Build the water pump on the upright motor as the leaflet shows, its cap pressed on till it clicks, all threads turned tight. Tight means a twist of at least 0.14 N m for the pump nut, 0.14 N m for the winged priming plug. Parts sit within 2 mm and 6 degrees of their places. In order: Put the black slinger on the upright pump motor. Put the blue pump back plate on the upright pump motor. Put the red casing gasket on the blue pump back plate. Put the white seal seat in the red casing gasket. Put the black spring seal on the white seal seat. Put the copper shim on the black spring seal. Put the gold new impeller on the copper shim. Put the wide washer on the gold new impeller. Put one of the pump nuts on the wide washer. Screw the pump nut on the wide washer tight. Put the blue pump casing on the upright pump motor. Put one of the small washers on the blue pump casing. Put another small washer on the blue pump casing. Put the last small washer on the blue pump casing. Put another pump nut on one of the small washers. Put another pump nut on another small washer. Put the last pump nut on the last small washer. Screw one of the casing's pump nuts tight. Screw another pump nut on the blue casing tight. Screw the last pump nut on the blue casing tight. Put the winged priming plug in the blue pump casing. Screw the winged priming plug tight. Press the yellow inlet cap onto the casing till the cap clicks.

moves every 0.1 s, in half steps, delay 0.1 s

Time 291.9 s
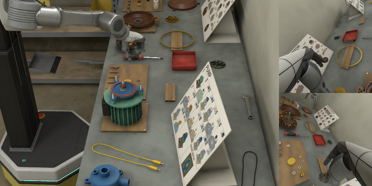C536 R480757664500600500576500566013t515530634i516571635m507547581r489543572e389675607 L523760847501600498425502566101t509508633i525392636m507391635r489457572e421708891

L498500500t500498500i501497499m500503500
L500512502t501493501i500500499m500509500
L504532508t501492501i500503499m500512500
L510560516t501494500i500506499m500505500
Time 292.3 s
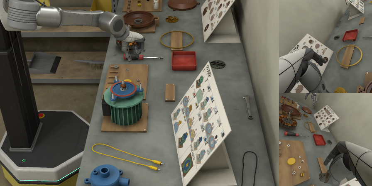C536 R480757664500600500576500566013t515530634i516571635m507547581r489543572e389675607 L524763847501600499425502566091t510503634i525394637m507397635r489457572e421710891

L516586522t501496500m500503500
L518602524500498500500t501496500i500500499
L518606524i500502500
L518604524t500495500m500503500r500500499
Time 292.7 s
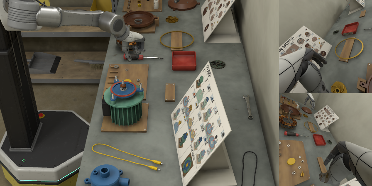C536 R480757664500600500576500566013t515530634i516571635m507547581r489543572e389675607 L529786853500600498424502565082t511498634i525399636m507400635r489457572e425721887

L516600524502498498500t500499500i500501500m500501500r500500499e523552468
L512578518i500501500r499500500e522538472
L508550512r500500501
L504524506
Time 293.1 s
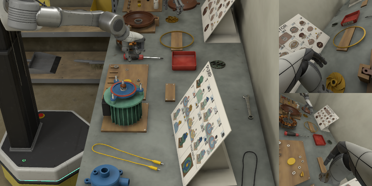C536 R480757664500600500576500566013t515530634i516571635m507547581r489543572e389675607 L531801856501600498424502565080t511497634i525401636m507401635r489457571e428729882

hold
hold
hold
L494510500500492500500
L492524502500482500500
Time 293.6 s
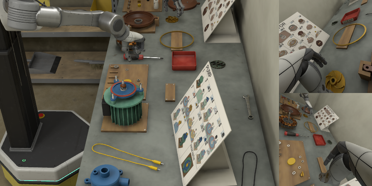C536 R480757664500600500576500566013t515530634i516571635m507547581r489543572e389675607 L531802856501600499423502564080t511497634i525401636m507401635r489457572e428730881

L492532502500478498500
L494534504500480498500
L494530502500488500500
L496524500
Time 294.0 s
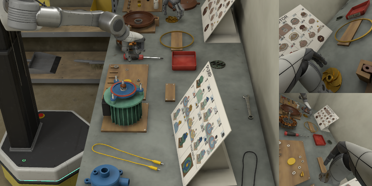C536 R480757664500600500576500566013t515530634i516571635m507547581r489543572e389675607 L530809857501600499415502553080t511497634i525401636m507401635r489457572e426733882

hold
L498502498
hold
Lt500498500i500501500m500502500
Lt501495500i500504500m500505500
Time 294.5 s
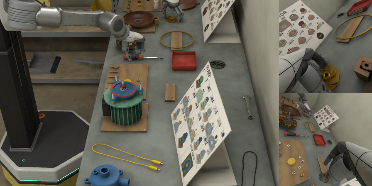C536 R480757664500600500576500566013t515530634i516571635m507547581r489543572e389675607 L530812857501600499415502552080t511497634i525401636m507401635r489457572e426734882

Lm500505500
Lt501495500i500504500m500505500
Lt501495500i500504500m500505500
Lt501495500i500504500m500505500
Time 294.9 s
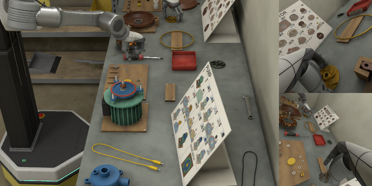C536 R480757664500600500576500566013t515530634i516571635m507547581r489543572e389675607 L530812857501600499415502552069t512492634i525406636m507408635r489457572e426734882

Lt501495500i500504500m500505500
Lt500499500i500504500m500505500
Lt500501500i500504500m500505500
Li500504500m501500500
Li500505500m500499500
Li500505500
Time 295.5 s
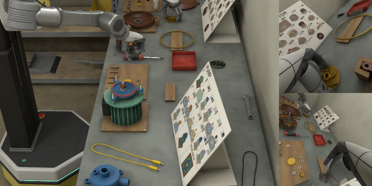C536 R480757664500600500576500566013t515530634i516571635m507547581r489543572e389675607 L530811857501600499415502552062t512490634i525413636m507411635r489457572e426734882

Li500505500
Li500505500
Lt500493500i500503500m500503500r500500499
Lt501480499i500509499m500509499r500500497
Lt502469495i499514497m500514497
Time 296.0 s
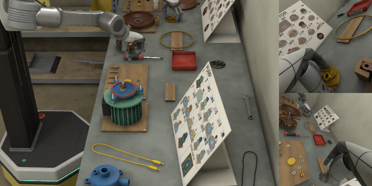C536 R480757664500600500576500566013t515530634i516571635m507547581r489543572e389675607 L530811857501600499415502552058t512488634i525416636m507412635r489456571e426734882

Lt502470494i499515497m500514497r500500497
Lt502470494r500500497
Lt502471494r500500497
Lt502471493r500500497
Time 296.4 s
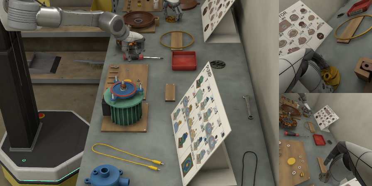C536 R480757664500600500576500566013t515530634i516571635m507547581r489543572e389675607 L530811857501600499415502552054t513485634i526416636m507413635r489456567e426734882

Lt502471493r500500497
Lt502471493r500499497
Lt502471494r500499497
L496492500t502471494
